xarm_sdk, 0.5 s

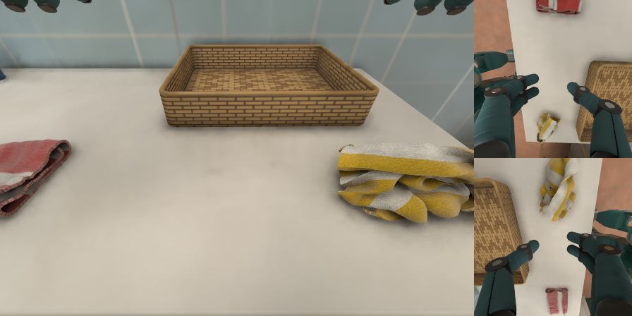R 410 -151 242, 1 0 -100, -100 0 -1, 44, tips 0 -31 146, 12 30 147, -12 30 147. L 404 147 244, 0 1 -100, 100 0 0, 44, tips 0 31 145, 12 -30 147, -12 -30 147. Base. Head 0 42. Camera 192 0 246, 74 0 -67, 0 -100 0
right.set_servo_cartesian([409.9, -151.5, 242.1, -179.6, -0.3, -90.1])
right.set_gripper_position(294)
right.move_thumb(0.0, -30.8, 145.8)
right.move_index(11.5, 29.7, 147.0)
right.move_middle(-11.5, 30.1, 147.0)
left.set_servo_cartesian([404.0, 146.8, 243.7, -179.7, -0.7, 89.9])
left.set_gripper_position(297)
left.move_thumb(0.0, 31.2, 145.4)
left.move_index(11.5, -29.9, 146.6)
left.move_middle(-11.5, -30.1, 146.7)
base.move(0.0, 0.0, 0.0)
head.move(0.0, 41.9)

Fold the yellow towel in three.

right.set_servo_cartesian([409.6, -151.6, 242.2, -179.6, -0.3, -90.1])
right.set_gripper_position(295)
right.move_thumb(0.0, -30.9, 145.8)
right.move_index(11.5, 29.8, 146.9)
right.move_middle(-11.5, 29.5, 146.9)
left.set_servo_cartesian([403.7, 146.7, 243.8, -179.8, -0.7, 89.9])
left.set_gripper_position(299)
left.move_thumb(0.0, 31.6, 145.4)
left.move_index(11.5, -30.3, 146.6)
left.move_middle(-11.5, -29.4, 146.6)
base.move(-8.7, -82.4, 0.0)
